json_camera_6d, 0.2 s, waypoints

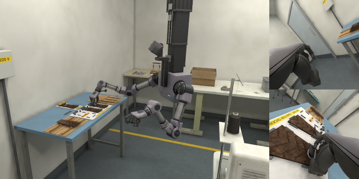R -423 158 2173, -9 96 27, -50 19 -85, 19, tips 15 23 108, 23 69 110, 5 45 63, -12 43 56, -28 41 50. L -30 252 1433, -44 89 7, 80 36 47, 23, tips 15 -20 108, 23 -72 109, 5 -44 74, -11 -40 66, -27 -37 60. Base. Camera 773, 1 -96 -28
{"right": {"position": [-0.423, 0.158, 2.173], "rotation": [0.863, 0.213, -0.457, -0.496, 0.193, -0.847], "gripper": 0.019, "thumb": [0.015, 0.023, 0.108], "index": [0.023, 0.069, 0.110], "middle": [0.005, 0.045, 0.063], "ring": [-0.012, 0.043, 0.056], "little": [-0.028, 0.041, 0.050]}, "left": {"position": [-0.030, 0.252, 1.433], "rotation": [-0.397, -0.261, 0.880, 0.804, 0.363, 0.471], "gripper": 0.023, "thumb": [0.015, -0.020, 0.108], "index": [0.023, -0.072, 0.109], "middle": [0.005, -0.044, 0.074], "ring": [-0.011, -0.040, 0.066], "little": [-0.027, -0.037, 0.060]}, "base": [0.000, 0.000, 0.000]}

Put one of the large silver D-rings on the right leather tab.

{"right": {"position": [-0.424, 0.159, 2.175], "rotation": [0.865, 0.196, -0.463, -0.497, 0.193, -0.846], "gripper": 0.004, "thumb": [0.015, 0.028, 0.107], "index": [0.023, 0.064, 0.108], "middle": [0.005, 0.045, 0.063], "ring": [-0.012, 0.042, 0.056], "little": [-0.028, 0.041, 0.050]}, "left": {"position": [-0.030, 0.252, 1.433], "rotation": [-0.397, -0.261, 0.880, 0.804, 0.363, 0.471], "gripper": 0.023, "thumb": [0.015, -0.020, 0.108], "index": [0.023, -0.072, 0.109], "middle": [0.005, -0.044, 0.074], "ring": [-0.012, -0.040, 0.066], "little": [-0.027, -0.037, 0.060]}, "base": [0.000, 0.000, 0.000]}
